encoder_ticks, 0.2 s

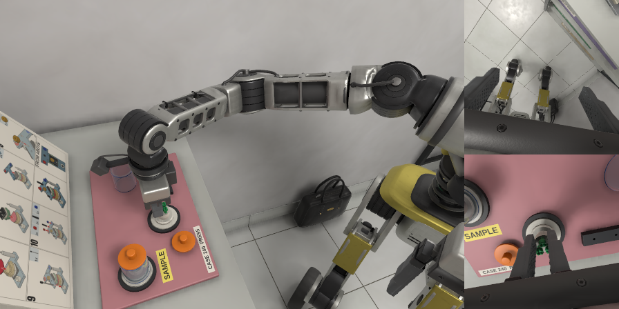R joints 44 66 -29 79 69 -103 32, 435 -502 64, 0 0 -100, -51 -86 0, 17. L joints 110 8 -84 84 -71 100 -101, 403 -27 252, 0 0 -100, 0 -100 0, 110. Torso joints 403. Base. Camera 666 -169 620, -59 -39 -71, -61 79 7
2545,2799,1718,2951,2839,878,2417,17,3303,2143,1089,3006,1245,3189,894,110,403,0,0,2048

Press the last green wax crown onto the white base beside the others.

2542,2799,1718,2950,2838,880,2416,24,3303,2143,1089,3006,1245,3189,894,110,403,0,0,2048
